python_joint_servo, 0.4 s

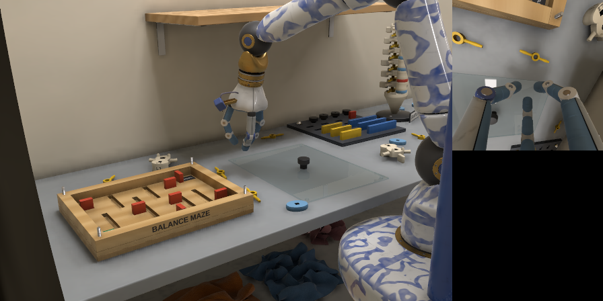R joints -35 11 -10 105 -3 53 46, 477 181 83, 20 2 -98, 92 -34 19, 24, tips 0 -20 147, 17 11 146, -17 10 146. Torso joints 374. Base. Camera -455 802 433, 81 -50 -32, -53 -85 -3
arm.servo_j([-0.609, 0.193, -0.179, 1.833, -0.047, 0.925, 0.810])
arm.gripper.move(0.024)
arm.move_thumb(0.000, -0.020, 0.147)
arm.move_index(0.017, 0.011, 0.146)
arm.move_middle(-0.017, 0.010, 0.146)
torso.move(0.374)
base.move(0.000, 0.000, 0.000)

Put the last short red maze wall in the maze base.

arm.servo_j([-0.430, 0.128, -0.278, 1.957, -0.010, 0.727, 0.635])
arm.move_thumb(0.000, -0.020, 0.146)
